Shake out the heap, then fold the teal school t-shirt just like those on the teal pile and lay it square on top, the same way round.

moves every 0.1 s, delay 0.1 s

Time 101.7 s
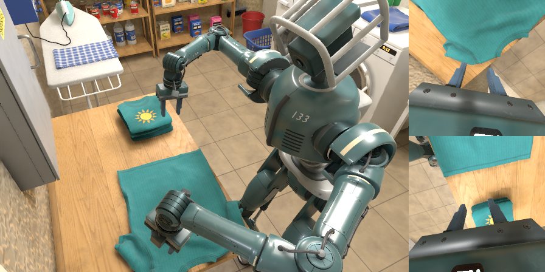C543 R463689486490599495409489460049e508640553 L468692357480597513580524445047e548643317

R521512489500501498500 L525505521501487493500
R520511489 L526505520501487493500e501496499
R519511490501501499500 L526505520501487493500
R518512491501502498500 L525505520501486493497
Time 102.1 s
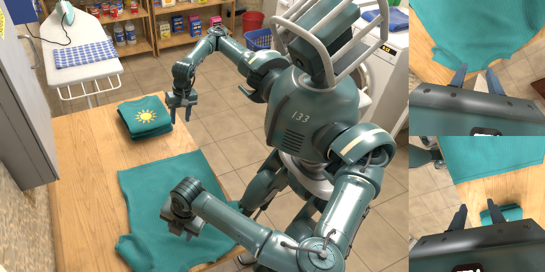C543 R473694481492600496408491461046e507640552 L481695366488599510592515463043e549642317

R517512491500502498497 L525506520501486493500
R515512492500501498500 L525507520501487493500
R514513493 L525506520500488494500
R512513493501501498500 L525506520499488495500
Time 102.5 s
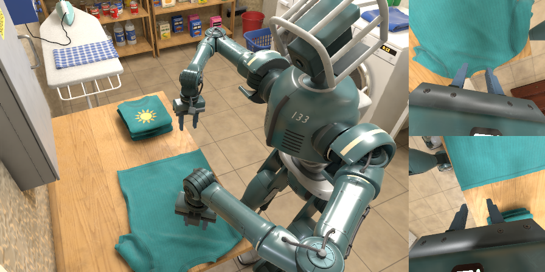C543 R480699478494600498407494463043e504641551 L491697375495599510598506482040e548643317

R510513494 L524507519499488496500
R509512495500501498500 L524508519499489496497
R508513496 L524508519499489496497
R507513496500500499497 L524508519499488497500
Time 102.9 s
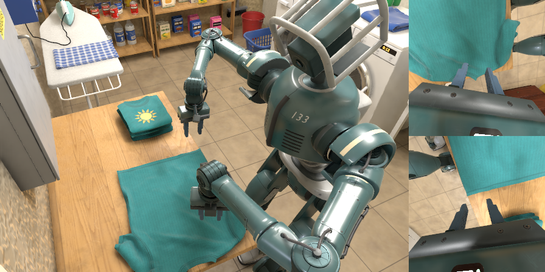C543 R485705475497600498407497465043e502641549 L501701383500600507600500499037e546644318

R506513496501500499500e491499495 L524508519499488497500
R506513496e491499494 L524509519499489496500
R505514496500500499500e492501495 L524509518499489496500
R505514497500500499500e494502496 L524510518499488496500
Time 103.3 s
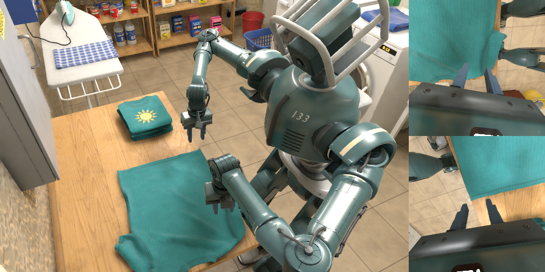C543 R487710474498600499407498465040e499641547 L510704390502600506599497514037e544645320

R504514498 L524510519499488496500
R504514498500500499500 L524510518498488496500
R502515498 L524510518498489496500
R501513499500500499500 L522510517499489496500
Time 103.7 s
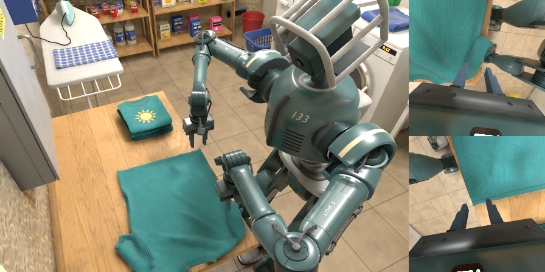C543 R489716473499600500406499465040e496642546 L520708398507600505594492532037e541649324

R501508500 L514506510
R500503500 L505502503
L500500500500500500500
hold
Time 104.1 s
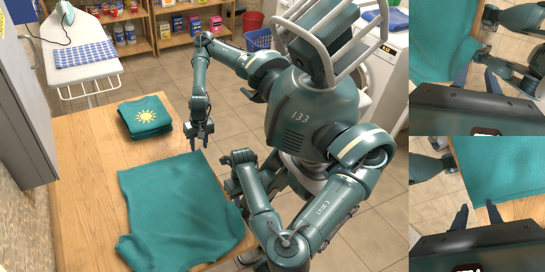C543 R490720473500600500406500465040e495643545 L527711402509599505591489541037e539652326

L500500500500498500497
R500500501 L501500501499492500497
R500501501 L501501501498485500500
R501502502 L501501502498482500500
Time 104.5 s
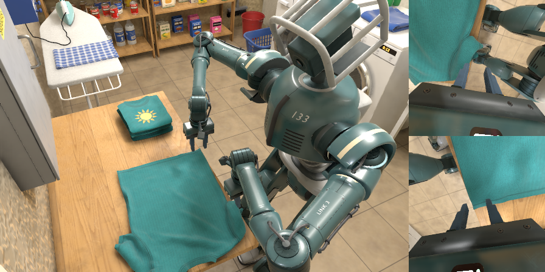C543 R490720473500600500406500465040e495643545 L527711403509599505587490548034e538652327

R501502502501500500497 L501501502499481500500e500500500
L501502502499481500500
R500502501500500500500 L501502501498482500500
R500502501 L501503501498482500500
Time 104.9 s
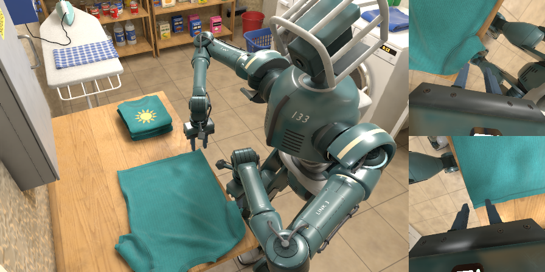C543 R490720473500600500407500465037e496643545 L527712403507600505570491571034e538653327

R500502502 L501503502498481500500
R500502501 L501504501498481499500
R500503501 L500504501498482499500
R500503501 L500504501499482500500
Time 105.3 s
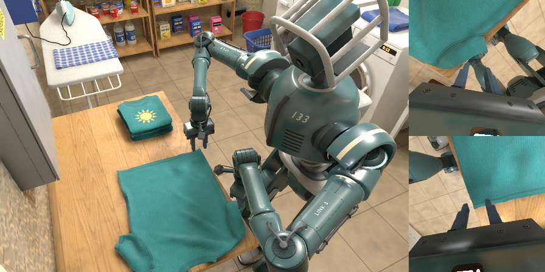C543 R490721474500600500406500465037e496643545 L527713404507600504548493587034e538655327

R500503501 L501505501499481500497
R500503501 L501505501498481500500
R500503501 L501506501498481500500
R500503501 L500506501498482500500
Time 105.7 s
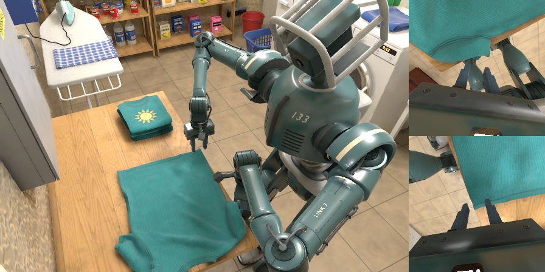C543 R490723474500600500406500465037e496643545 L528715404505600504526494597031e539657328

R500503501500500500497 L500506501498482500500
R500503501 L500506501498481500500
R500503501 L500507500498481500500e500504501
R500503500 L501507500498482500500
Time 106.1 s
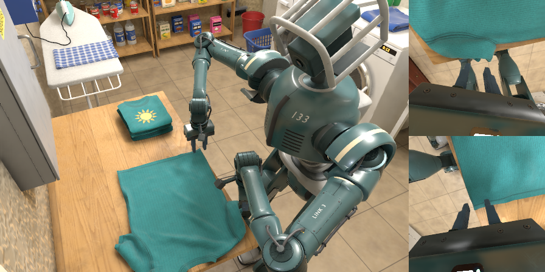C543 R490724475500600500407500465034e496644545 L528718405504600503498497600031e539660329

R500504500 L500507500498482500500
R500504500 L500508500498481500500
R500503500 L500508500499482500500
R500503500 L501510500499488501500
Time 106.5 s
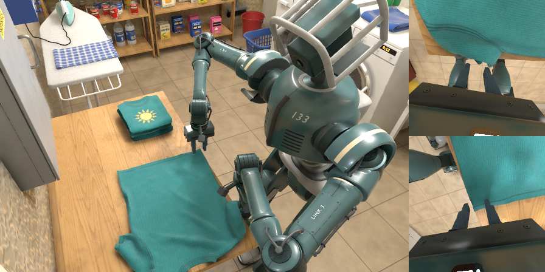C543 R490725475500600500406500465034e496644545 L528721405503600502471499596031e539663329

R500504500 L500513499499495502500
R500505500 L500515500499498502500
R500505500 L500515500499498502500
R500504500 L500513500
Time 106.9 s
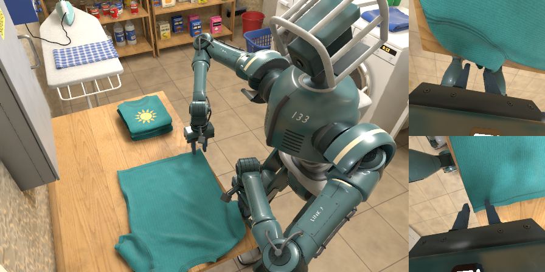C543 R490727475500600500406500465034e495645545 L528726405501600501460500591031e540666330

R500504500 L499510500
R500505500 L500508500
R500505500 L500506500
R500503500 L500504500
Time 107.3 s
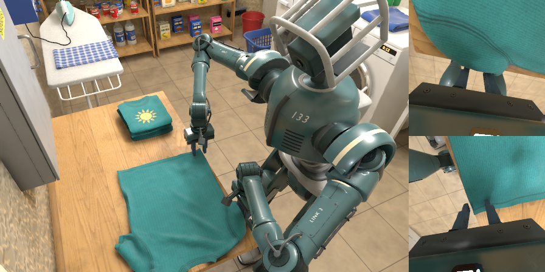C543 R490729475500600500406500465034e495645544 L527731405500600500459500591031e541669331

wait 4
R500502500
R500503500
R500503500
hold
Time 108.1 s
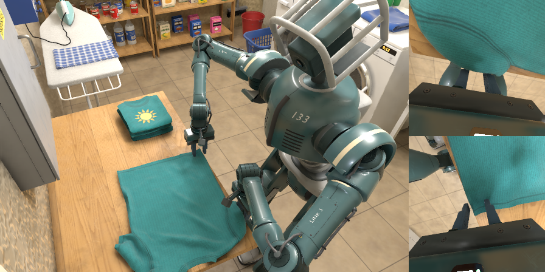C543 R490730475500600500407500465034e495645544 L528732405500600500459500591031e541669331

R500503500500500499494 L500500500500500500494
hold
hold
hold
R501503501500500499492 L500500500500500500494
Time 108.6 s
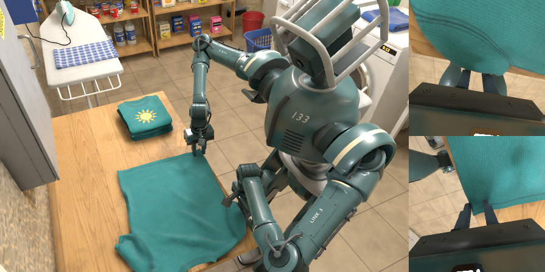C543 R490730475499600500407499464029e495645544 L528732405500600500459500591025e541670331

hold
hold
hold
R502503501501500499495 L499500500500500500496
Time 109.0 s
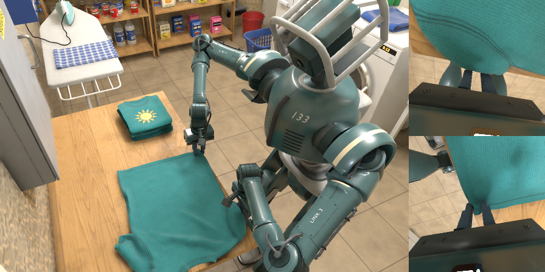C543 R490730475499600499407499464021e495645544 L528732405500600500459500591019e541670330

hold
hold
hold
R501503501500500499494 L500500500500500500495
hold
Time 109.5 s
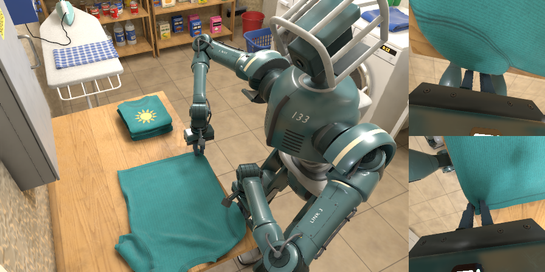C543 R490730475499600500407499464012e495645544 L527732405500600500459500591011e541669330

hold
hold
R502503501500500499495 L500500500500500500495
R502503501500500499495 L500500500500500500495
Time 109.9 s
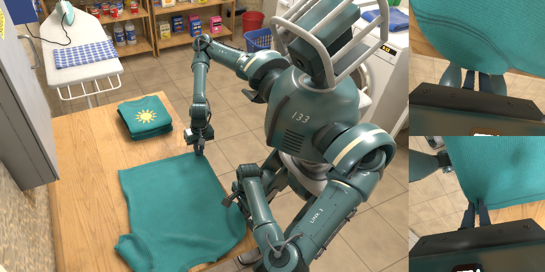C543 R490730475499600500407499464004e495645544 L528732405499600500459500591003e541669330

hold
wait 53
R501502500501501499500 L500495500500500499500
R500500500 L501489499501500498500
R499498500500501499500 L501486498501500498500
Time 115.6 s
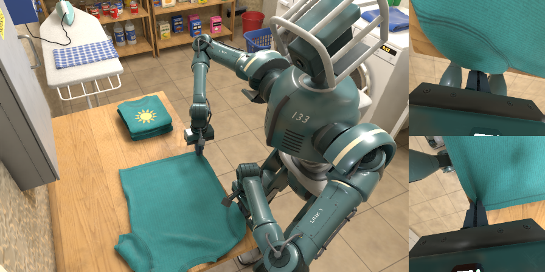C543 R490730475500600500406500465004e494645544 L528729404501600501459500591003e541668330

R499496499 L502486497501500497500
R499495499500501499500 L502485497501500497500
R499495499 L502484496502501496500
R498494499501500499500 L502482495502501496500
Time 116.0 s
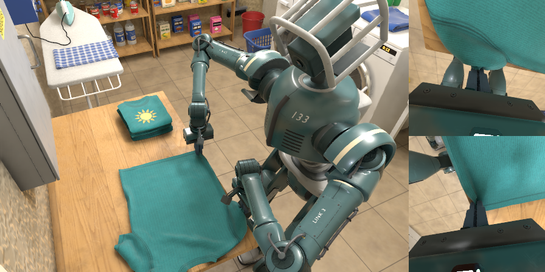C543 R489728474501600500406501466004e495645544 L529723403505600503459500591003e542665328

R497493499501500498500 L502481494502501496500
R496493499 L502481494502501496500e502486493
R497493499501500498500 L501481493502501495500
R497494499 L500481494502501495500
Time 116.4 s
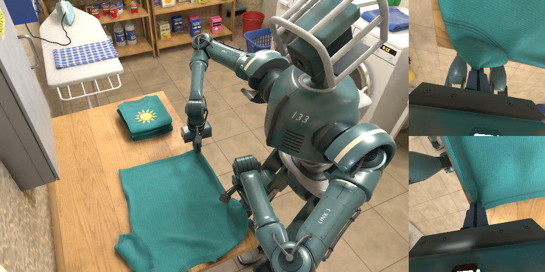C543 R488725474503600501406503466004e494644544 L530716401511599505460499592003e543661325

R496494498501500498500e495495497 L499482495502501496500
R496494499501500498500 L497483495502501497500
R495494499501500498500 L495483495501501497500
R495494498501500497500 L492483494501501498500
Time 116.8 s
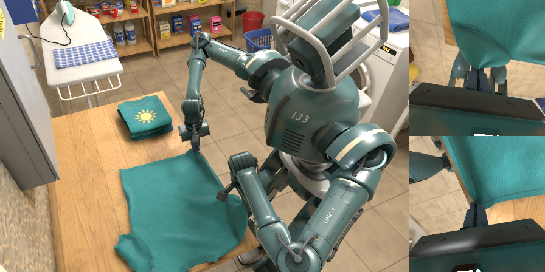C543 R486722473506600503406506466004e493643542 L529708398516598508462499592003e544657322

R495493498501500497500 L489483493501501498500
R494494498501500497500 L486484492501501498500
R494494498501500497500 L485485492501501498500
R493495498502500498500 L484487491501501498500
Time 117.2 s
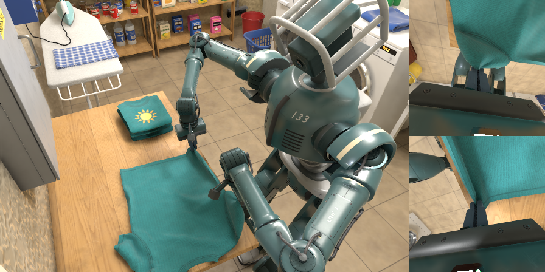C543 R484720472510599504407511466004e491642541 L524701395519598509464499593003e544653321

R494496498502500498500 L484489492501501498500
R494497497501500497500 L483491492501501498500
R493497498501500497500 L483492493501501498500
R493497498502500497500 L483494493501500498500
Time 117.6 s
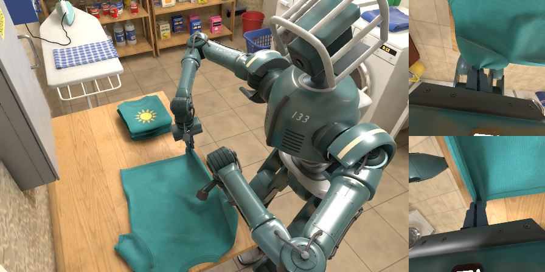C543 R481718471514599506407516466004e488641538 L516696392523597511465498594003e543650322

R494498498502500497500 L483494492501500498500
R493498498501500497500 L481495492
R493498498501500497500 L480495492501501499500
R493498497502500496500 L480496492501501498500
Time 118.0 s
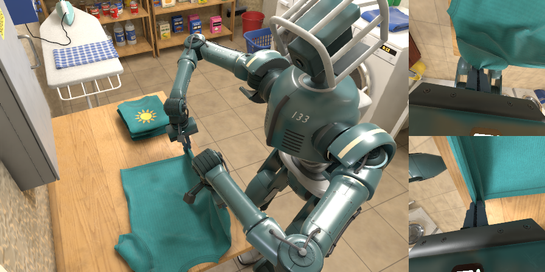C543 R478717470519598508408521467004e486641535 L509693388526596512466497594003e542649323

R493499497502500497500 L481498492
R495500498501500498500 L488500495500500499500
hold
L500500500
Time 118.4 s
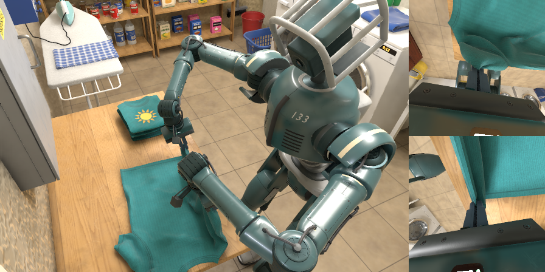C543 R476717469522597510409524467004e484641533 L503693386528595513466498594003e540648325

hold
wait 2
R500500501
R500501502
hold
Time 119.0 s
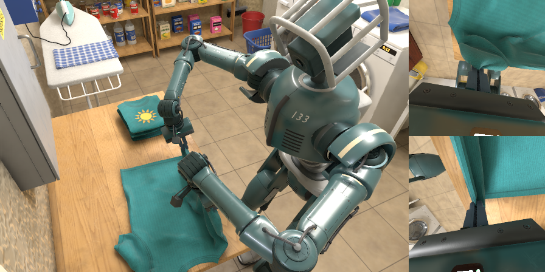C543 R476717470522597510409524467004e484641533 L503693386528595513466498594003e540648325

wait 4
L499500499
R497500499501500498500 L492501497501500499500
R495500498502500497500 L484502494
R493501497502500496500 L480504493501500498500
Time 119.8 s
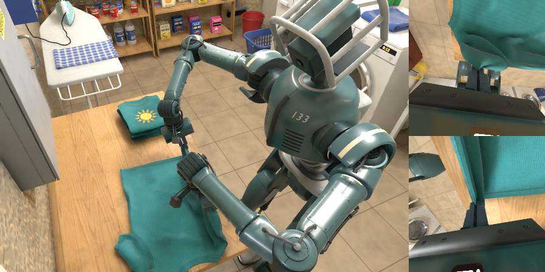C543 R475717470524596511409526467004e483641532 L501693386529595513466497594003e539648326

R493502497502500495500 L481505492501500498500
R493502498502500495500 L482506492501500498500
R494502498502500496500 L482507493500500498500
R494502498502500496500 L482508494500500498500
